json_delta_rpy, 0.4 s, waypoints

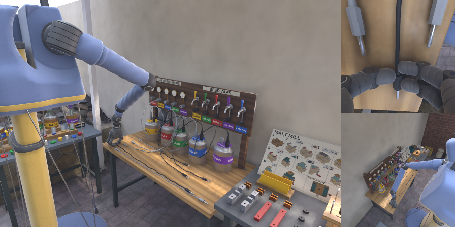R 489 237 4, -6 17 -98, -99 -16 3, 5, tips 0 -16 158, 15 9 159, -15 15 161. Base. Camera -210 -1355 845, 61 73 -31, 77 -63 2

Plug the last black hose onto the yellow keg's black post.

{"arm": {"position": {"x": 8.2, "y": -4.0, "z": 77.1}, "rotation": {"roll": 0.1, "pitch": -0.1, "yaw": -10.8}, "grip": 0.00, "thumb": {"thumb_x": 0.0, "thumb_y": 23.1, "thumb_z": -14.8}, "index": {"index_x": 0.0, "index_y": -19.1, "index_z": -11.2}, "middle": {"middle_x": 0.0, "middle_y": -21.0, "middle_z": -11.9}}}
